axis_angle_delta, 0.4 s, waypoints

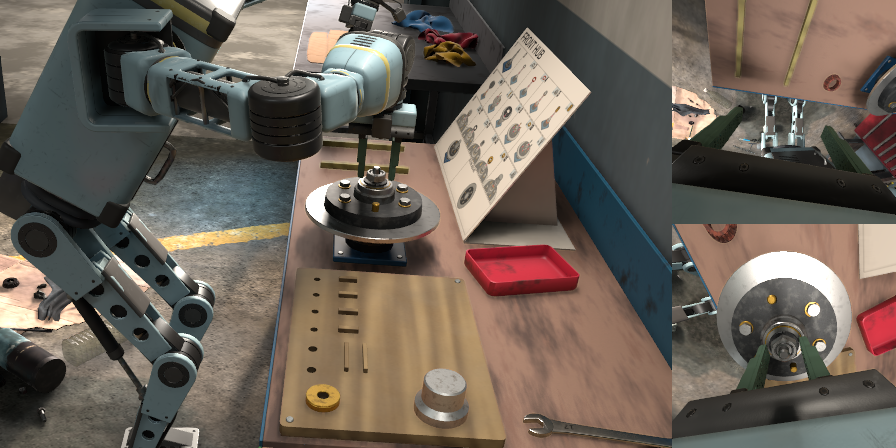R 467 -213 133, 0 0 -100, 100 -7 0, 42. L 419 226 209, -24 -27 -93, 5 -96 27, 110. Base. Camera 346 -1474 654, 4 89 -45, 100 -1 7

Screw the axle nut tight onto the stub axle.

right position: 0.0 -0.1 0.1; rotation: 0.01 0.00 1.00 48.8
left position: -0.1 0.0 0.0
base: 0.0 0.0 0.0
